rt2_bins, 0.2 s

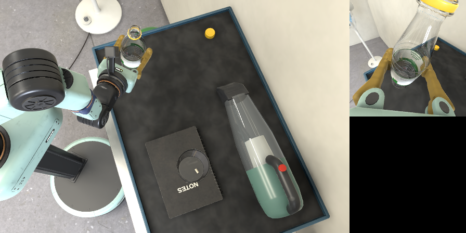R 200 373 1092, -11 93 -35, 98 4 -19, 59. Camera 449 81 1750, -11 25 -96, 90 43 1

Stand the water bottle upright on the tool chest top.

0 121 131 121 127 110 143 130
